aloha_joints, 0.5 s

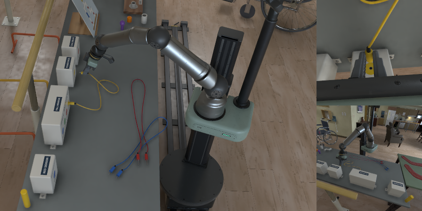R joints 77 47 -26 84 48 36 -55, 33 -685 75, 13 -40 -91, 95 30 0, 13. Torso joints 500. Base. Camera 1485 14 1523, -68 -13 -72, -29 95 10
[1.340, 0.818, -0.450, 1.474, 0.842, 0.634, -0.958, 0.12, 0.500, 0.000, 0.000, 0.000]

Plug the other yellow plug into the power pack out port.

[1.334, 0.886, -0.467, 1.347, 0.820, 0.684, -0.885, 0.00, 0.500, 0.000, 0.000, 0.000]
